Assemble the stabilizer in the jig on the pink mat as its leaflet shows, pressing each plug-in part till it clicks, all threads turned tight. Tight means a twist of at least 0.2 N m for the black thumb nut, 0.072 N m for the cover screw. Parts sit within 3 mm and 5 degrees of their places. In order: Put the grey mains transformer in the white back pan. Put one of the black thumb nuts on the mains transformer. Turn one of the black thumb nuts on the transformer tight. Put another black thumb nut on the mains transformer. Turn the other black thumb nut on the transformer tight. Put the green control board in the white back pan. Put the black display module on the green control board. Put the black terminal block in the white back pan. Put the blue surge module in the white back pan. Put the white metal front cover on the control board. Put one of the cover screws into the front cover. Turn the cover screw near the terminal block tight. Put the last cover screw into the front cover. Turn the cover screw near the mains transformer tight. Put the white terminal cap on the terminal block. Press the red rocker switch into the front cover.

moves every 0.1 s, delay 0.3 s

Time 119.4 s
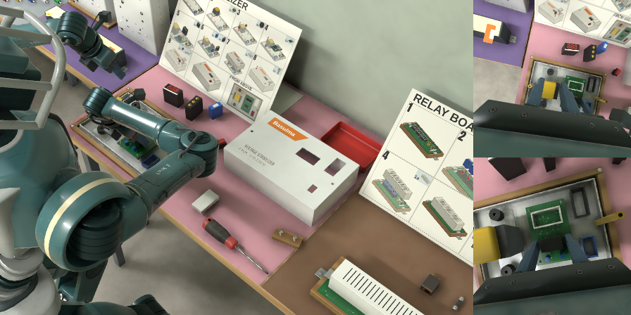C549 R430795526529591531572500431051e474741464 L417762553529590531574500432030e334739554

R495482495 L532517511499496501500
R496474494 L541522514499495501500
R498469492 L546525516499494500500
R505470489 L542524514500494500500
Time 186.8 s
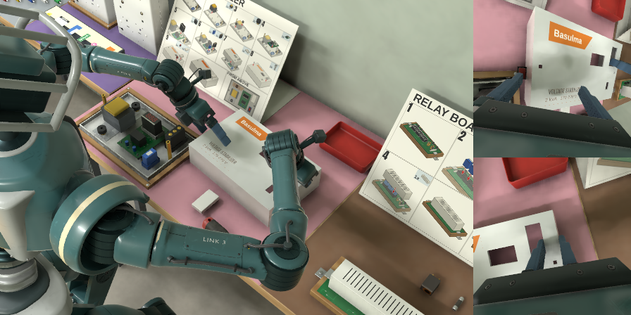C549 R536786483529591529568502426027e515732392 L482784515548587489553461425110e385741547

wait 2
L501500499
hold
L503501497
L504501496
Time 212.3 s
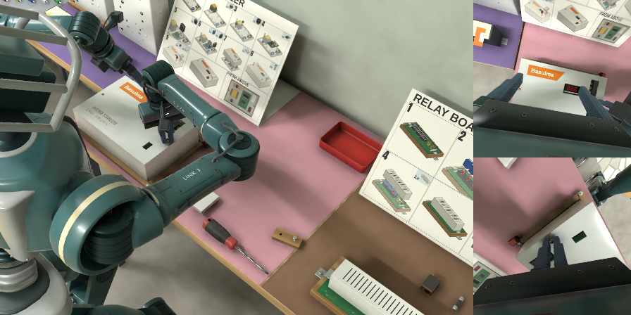C549 R451782513500600500407500464008e496729452 L425760551529591531573500432110e338727554

R499502500500556501500
R499502500501556501500
R499502500501557500500
R499502500500556501500
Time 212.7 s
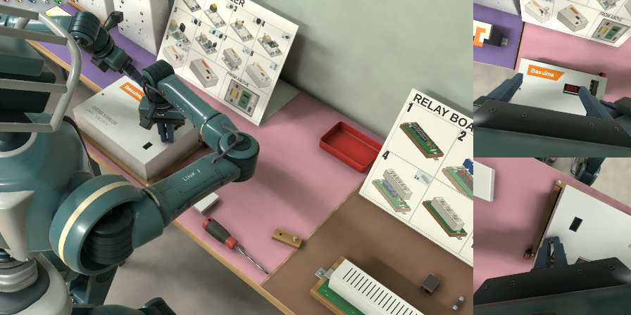C549 R451782513501600500403501524008e495730452 L425760551529591531573500432110e338727554

R498502500500556501500 L500500500
R498502501501556501500
R498502501501556500500e498510499
R498502501501556500500
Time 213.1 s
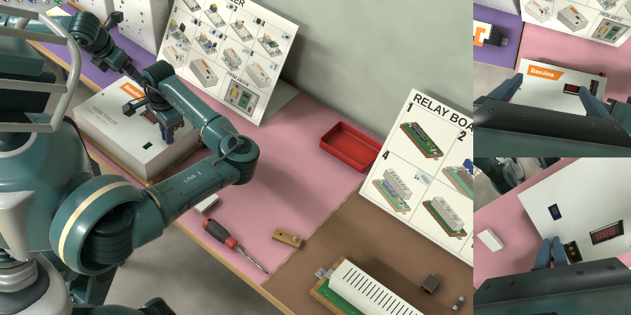C549 R451783513500600500452500588008e495732452 L425760551529591531573500432110e338727554

R498502501501556501500
R498502502501555501500
R498502502501556500500
R498502502501556500500
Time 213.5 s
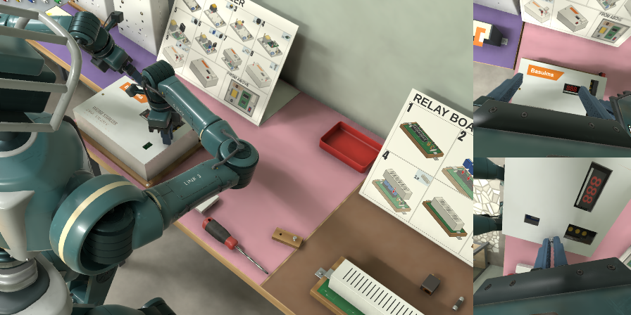C549 R452783513501600499532500595008e495735452 L425760550529591531573500432110e338727554

R498502503502556500500
R498502503502556500500
R498502503502556500500
R499502503502556501500e500501500
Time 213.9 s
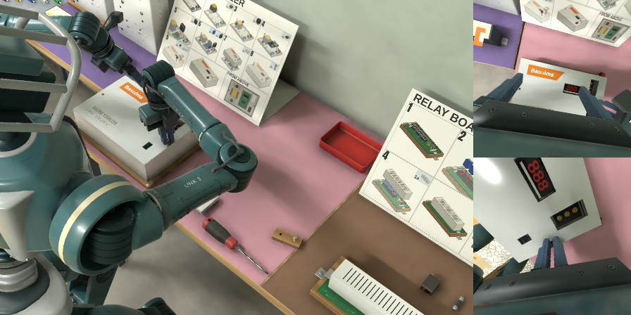C549 R451783512500600499591500542008e494738452 L425760550529591531573500432110e338727554

R499502503502556501500
R499502503501556500500
R500502503501556500500e500497501
R500502503501555500500
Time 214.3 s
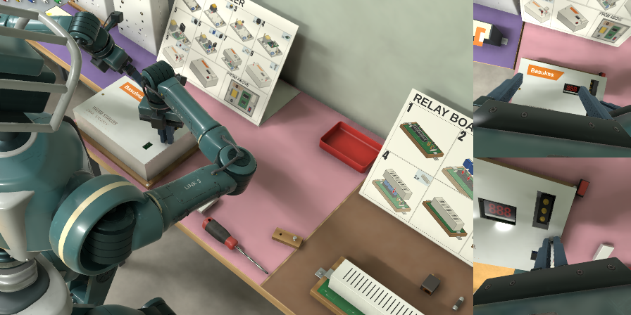C549 R451783512500600499593500463008e493740452 L425760550529591531573500432110e338727554

R500502503501556500500
R500502502501556500500e500501500
R500502502501552500500e502495500
R500502502501534500500
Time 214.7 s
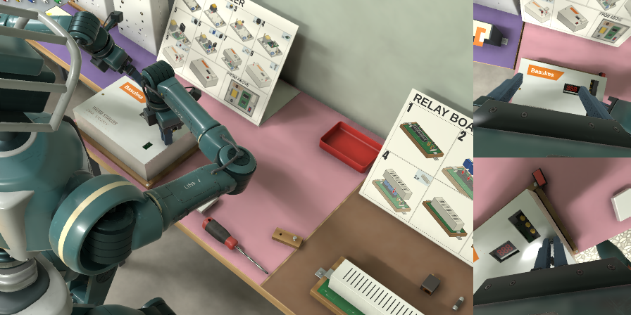C549 R451783513500600499546499411008e493739452 L425760550529591531573500432110e338727554

hold
hold
hold
hold
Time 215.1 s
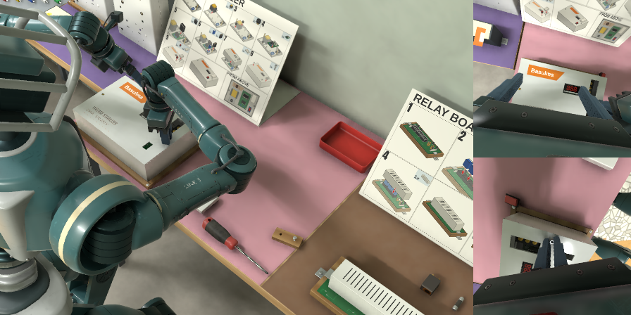C549 R451783513500600500477500403008e493739452 L425760550529591531573500432110e338727554

R500501501501501500512
hold
R500501501500500500500
hold
R500500500500496500500
R500499500500478500500
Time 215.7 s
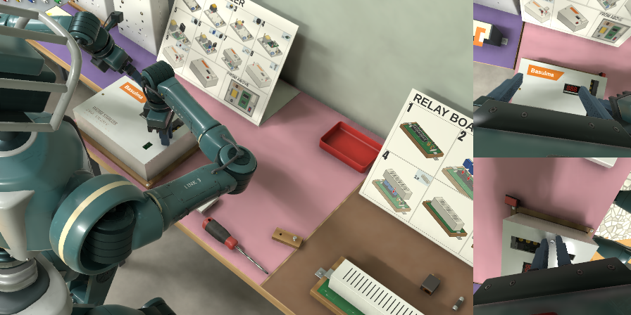C549 R451783513500600500477500403020e493739452 L425760551529591531573500432110e338727554

R501498500500457500500
R501498500500447500500
R500499500500445500500
R500500500500445500500
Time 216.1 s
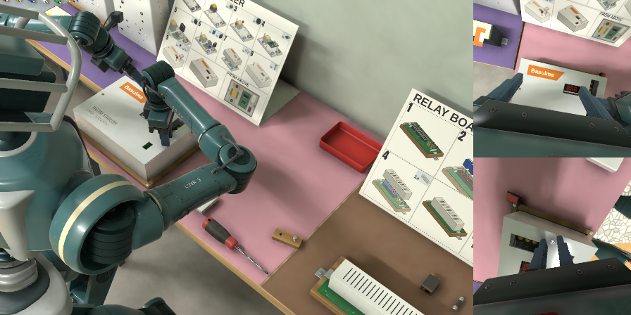C549 R451783513500600500490500400020e494739452 L425760551529591531573500432110e338727554

R500500500500445500500
R500500500500445500500
R500500500500445499500
R500500500500445500500
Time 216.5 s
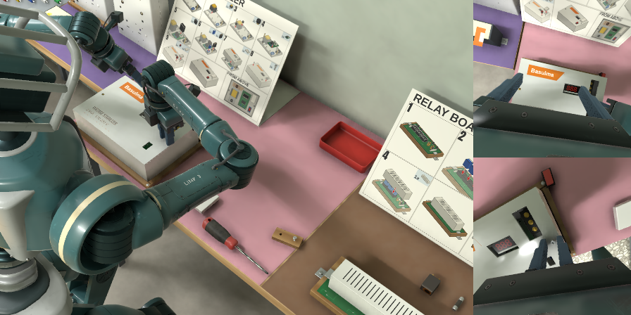C549 R451782513500600500565500424020e495735452 L425760551529591531573500432110e338727554

R500500500499445500500
R501500500499446500500
R500500500500445500500
R500500500500445500500
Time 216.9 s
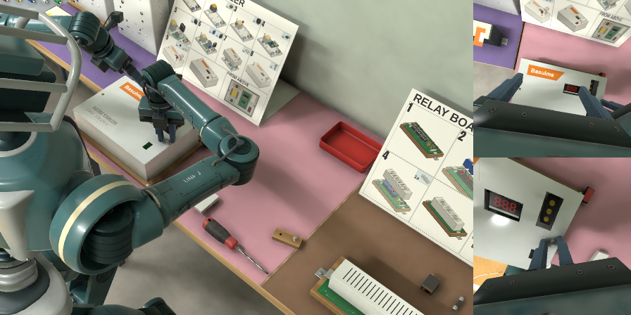C549 R451782513500600500600500496020e495732452 L425760551529591531573500432110e338727554

R500500500500445500500
R500500500500445500500
R500500500500445500500
R500500500499445500500
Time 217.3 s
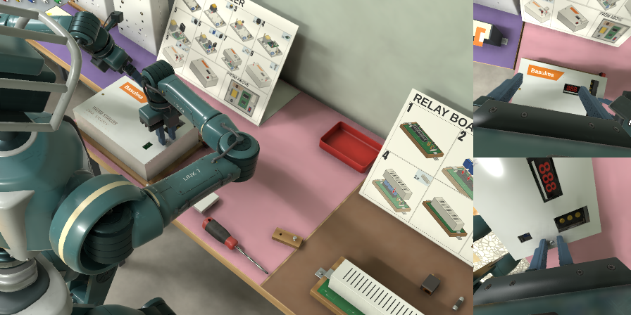C549 R451782513500600500572500569020e495730452 L425760550529591531573500432110e338727554

R500500500499445500500
R500500500500445500500
R500500500500444500500
R500500500500445500500
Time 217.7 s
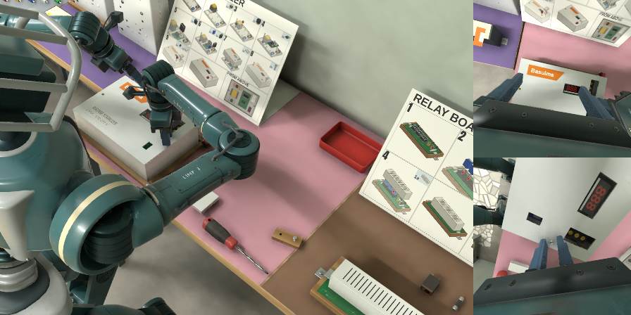C549 R451782513500600500498500600020e496728453 L425760550529591531573500432110e338727554

R500500500499445500500
R500500500499445500500
R500500500500445500500
R500500500500444500500
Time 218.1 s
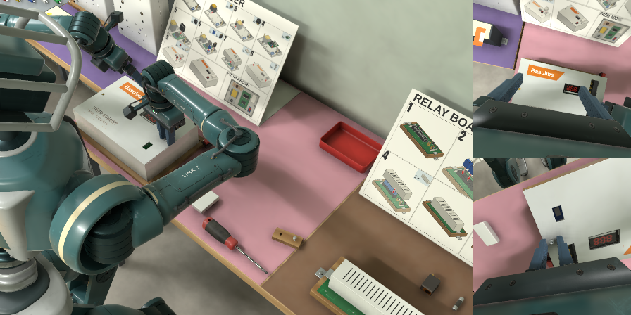C549 R451782513500600500426500567020e496726453 L425760551529591531573500432110e338727554

R500500500500448500500
R500501500500468500500
R500502500500488500500
R500503500
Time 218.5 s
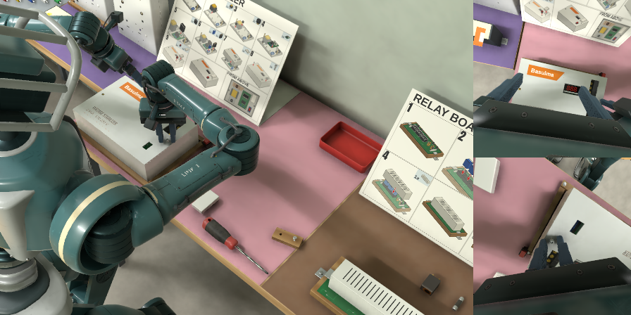C549 R451782513500600500400500502020e496725453 L425760551529591531573500432110e338727554

hold
R500502500
hold
hold
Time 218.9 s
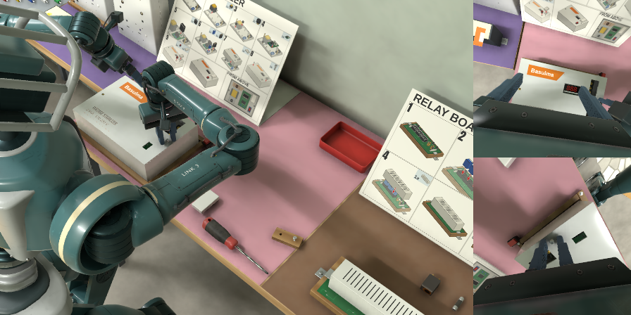C549 R451783513500600500407500463020e496725453 L425760550529591531573500432110e338727554

R500501499
R500501499500500500480
hold
hold
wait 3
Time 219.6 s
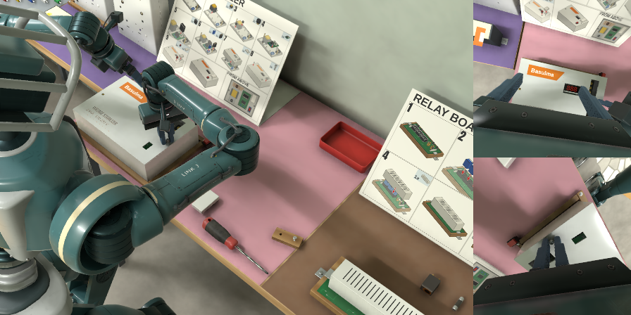C549 R451783513500600500407500463009e496725453 L425760550529591531573500432110e338727554

R500501499500504500500
R500501499500523500500
R500501499500543500500
R500501499500554500500e500507499
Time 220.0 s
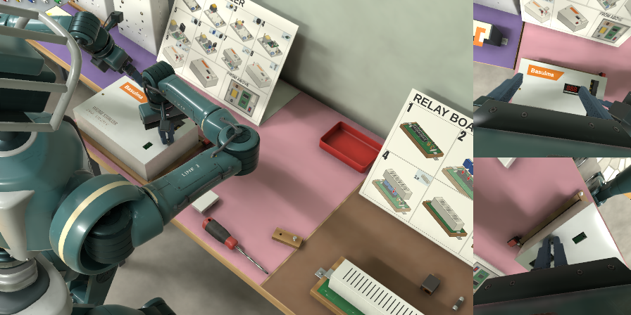C549 R451783513500600500407500464008e496725452 L425760551529591531573500432110e338727554

R499501499500556500500
R499501499500556500500
R499501499500557500500
R499501499500556500500
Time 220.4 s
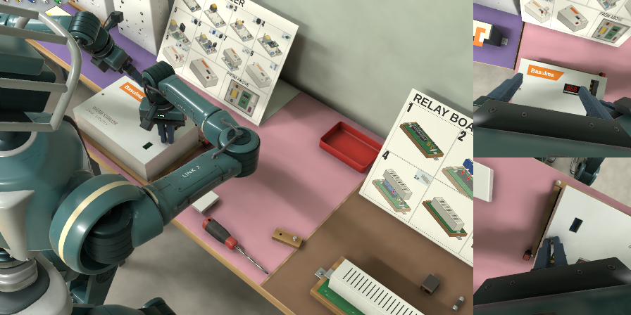C549 R451783513500600500403500524008e496726452 L425760551529591531573500432110e338727554

R499501500500556500500
R499501500500556500500
R499501500500556500500
R499501500500556500500
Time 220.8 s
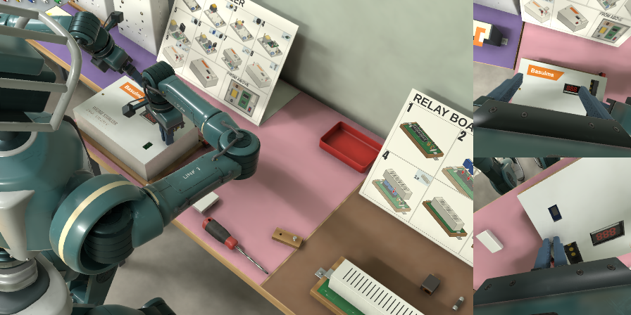C549 R451783513500600500452500588008e496728452 L425760550529591531573500432110e338727554

R499501500501555500500
R499501500501556500500
R499501500501556500500
R499501501500555500500
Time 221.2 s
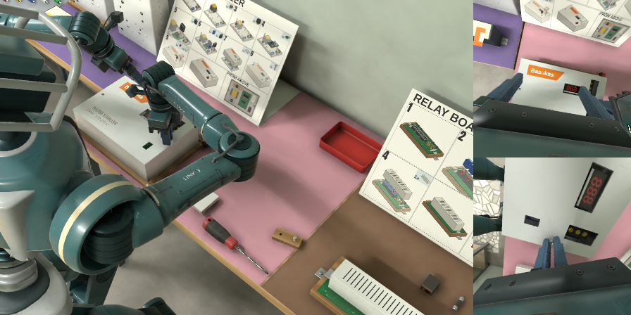C549 R451783513500600500531500595008e496729452 L425760550529591531573500432110e338727554

R499501501500555500500
R499501501501555500500
R499501501501556500500
R499501501501555500500
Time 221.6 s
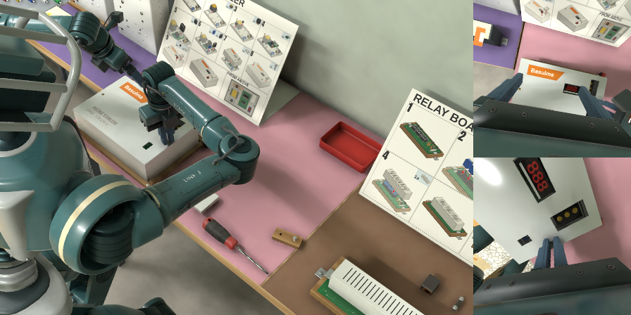C549 R451783513500600499591500542008e495731452 L425760550529591531573500432110e338727554

R499501501501555500500
R499501501501556500500
R499501501500555500500
R499501501500555500500
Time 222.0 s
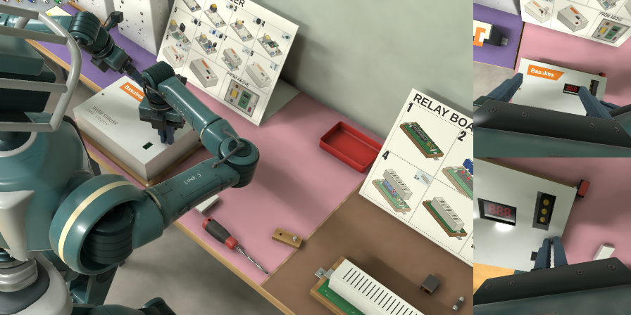C549 R451783513500600500593500462008e495734452 L425760550529591531573500432110e338727554

R499501501501555500500
R499501501501556500500
R499501501501551500500
R499501501500532501500
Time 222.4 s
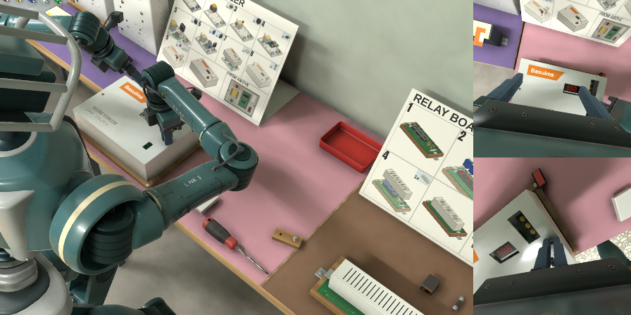C549 R451783513500600500545500411008e494736452 L425760550529591531573500432110e338727554

R499501500500512501500
hold
hold
hold
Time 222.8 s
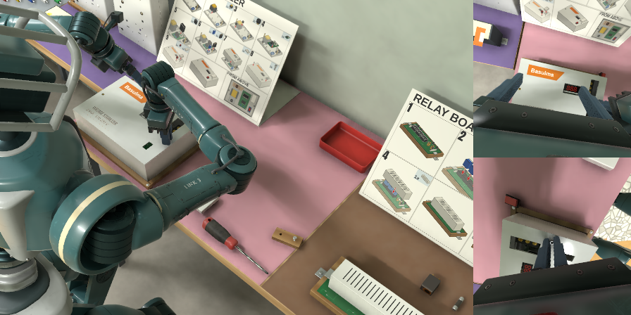C549 R451783513500600500477500403008e493739452 L425760550529591531573500432110e338727554

R499501500500499500512
hold
hold
hold
R500501500500496500500
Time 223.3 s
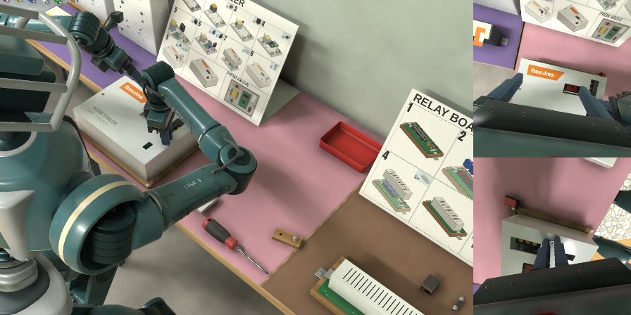C549 R451783513500600500476500403014e493739452 L425760551529591531573500432110e338727554

R500501500500477500500
R501501500500457500500
R502501499500446500500
R502501500500445500500
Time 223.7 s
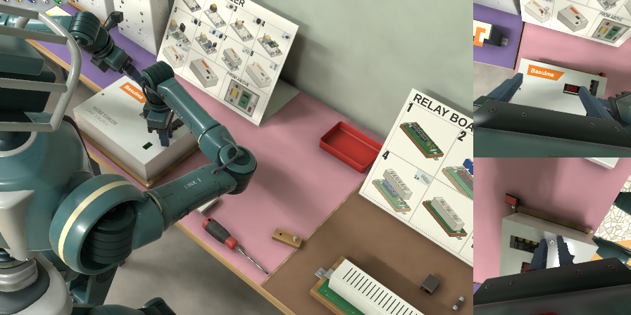C549 R451783513500600500482500402020e493739452 L425760551529591531573500432110e338727554

R501501500500445499500
R501501501500444499500
R500501500500445500500
R500501499499445500500
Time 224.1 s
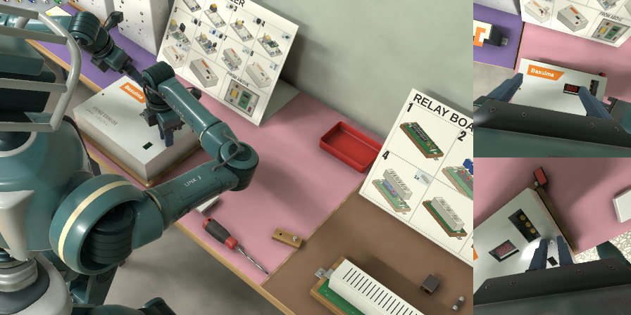C549 R451783513500600500556500417020e495736452 L425760550529591531573500432110e338727554

R500501499500445500500
R500501499500445500500
R500501499500444500500
R500501500500445499500
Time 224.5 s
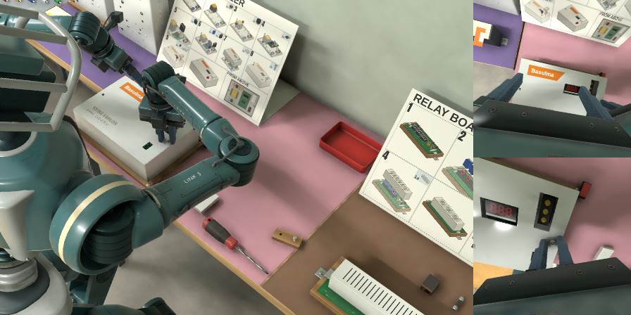C549 R451783513500600500599500485020e495733452 L425760550529591531573500432110e338727554

R501501500500444499500e500497501
R501501499499445500500
R502501499499445500500
R501501500500445500500
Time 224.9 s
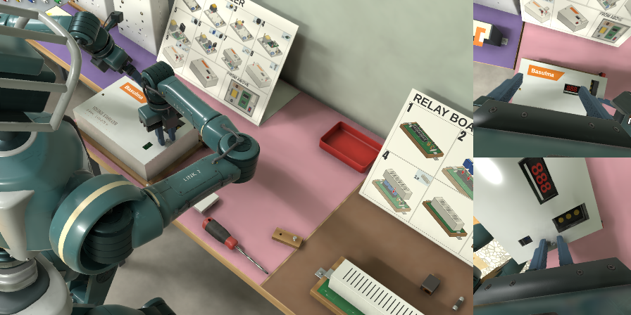C549 R451783513500600501579500562020e496730452 L425760550529591531573500432110e338727554

R500501500500444500500
R500501500500444500500
R500501500500445500500
R500501500500445499500
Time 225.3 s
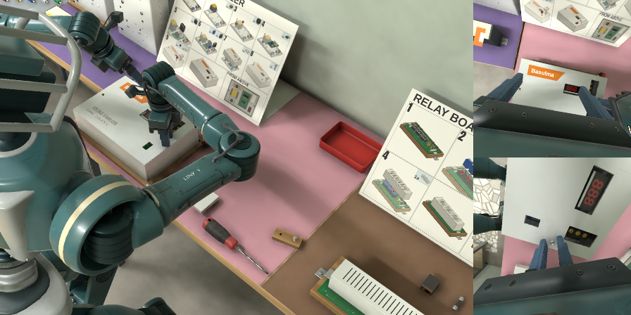C549 R451783513499600500509500600020e496729452 L425760550529591531573500432110e338727554

R500501501500445499500
R500501500499444500500
R499501500499444500500
R499501499500444500500
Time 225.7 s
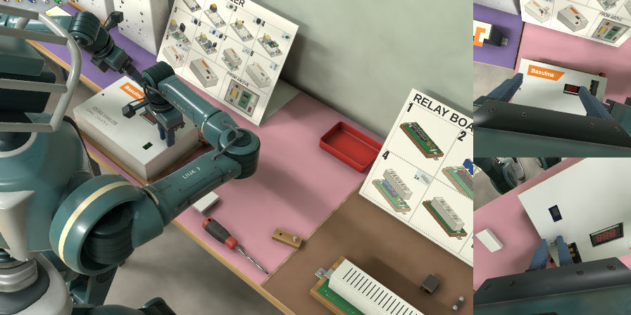C549 R451783513500600500441500581020e496727452 L425760550529591531573500432110e338727554

R500501499500445500500
R501501499499448500500
R501501499499467500500
hold
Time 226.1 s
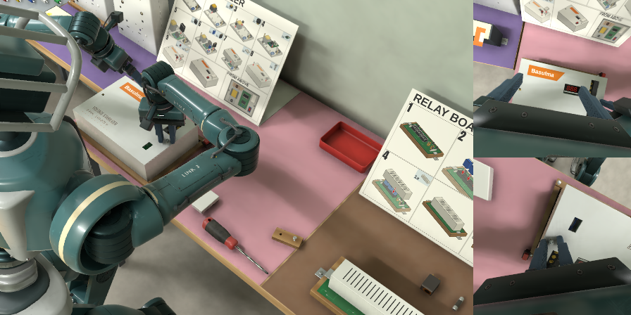C549 R451783513500600501400500502020e496726453 L425760551529591531573500432110e338727554

R500501500500498499500
hold
R500501500500500500480
hold
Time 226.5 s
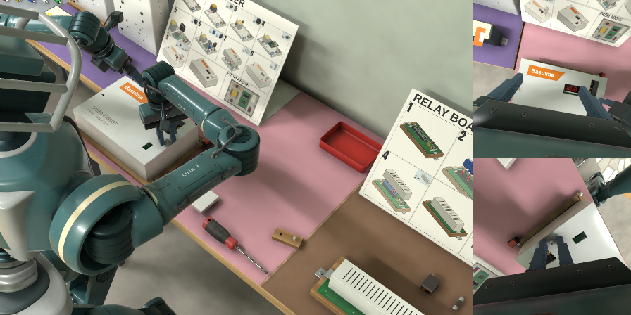C549 R451783513500600500407500463020e496725452 L425760550529591531573500432110e338727554

hold
hold
hold
hold
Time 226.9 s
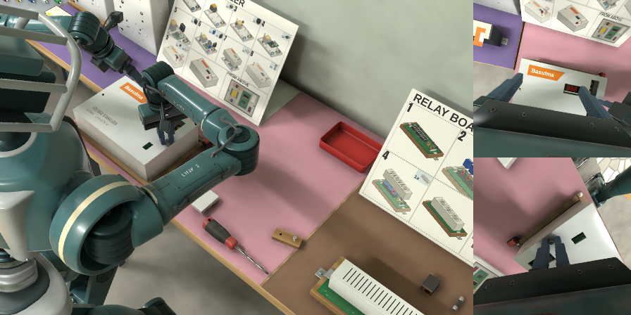C549 R451783513500600500407500463009e496725453 L425760550529591531573500432110e338727554

R499501500500513500500
R499501500500535500500
R499501500500550500500
R499501500500555500500
R499501500501556500500
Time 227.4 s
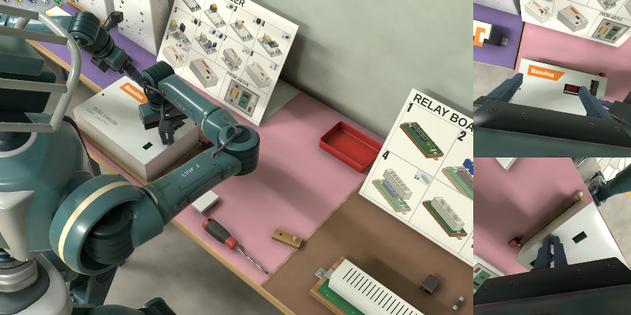C549 R451783513500600500405500469008e496725453 L425760551529591531573500432110e338727554

R499501500501556500500
R499501500500556500500
R499501500500557500500e498508501
R499501500500556500500
